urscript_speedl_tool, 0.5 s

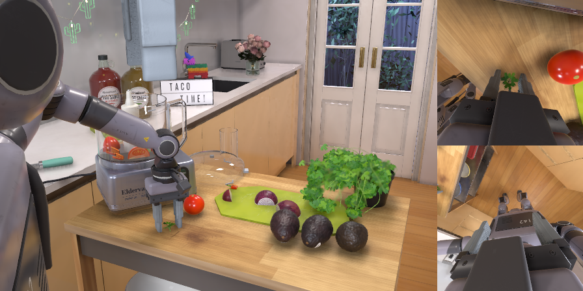R -68 52 418, 0 100 0, 32 0 -95, 94. L -134 523 955, -1 100 0, 92 1 39, 40. Camera 538, -1 32 95, 100 2 0

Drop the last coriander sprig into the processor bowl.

speedl(in_tool([0.000, 0.000, 0.000, 0.00, 0.00, 0.00]), a=5) # right
rq_move(0) # right
speedl(in_tool([0.000, 0.000, -0.010, 0.00, 0.00, 0.00]), a=5) # left
rq_move(152) # left
